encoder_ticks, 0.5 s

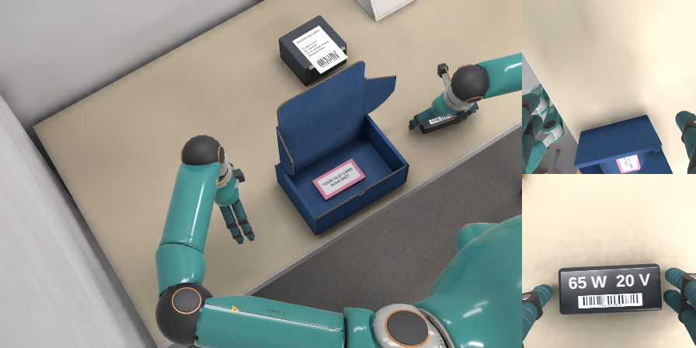R joints 74 64 -68 114 -121 78 -8, 494 -220 826, 30 -7 -95, -21 -98 0, 109, tips 0 -64 146, 12 62 147, -12 62 146. L joints 95 77 -80 95 -74 75 17, 510 285 932, 0 -17 -99, 94 -34 6, 126, tips 0 75 145, 12 -74 146, -12 -74 147. Torso joints 452. Base. Camera -159 493 2315, 44 -18 -88, -52 -85 -9
2889,2777,1272,3346,669,2939,1958,109,0,-64,146,12,62,147,-12,62,146,3126,2926,1140,3128,1203,2906,2238,126,0,75,145,12,-74,146,-12,-74,147,452,0,0,2048

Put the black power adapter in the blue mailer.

2886,2775,1270,3344,665,2936,1959,88,0,-55,146,12,50,147,-12,54,146,3126,2926,1140,3128,1203,2906,2238,126,0,76,145,12,-74,147,-12,-74,147,452,0,0,2048
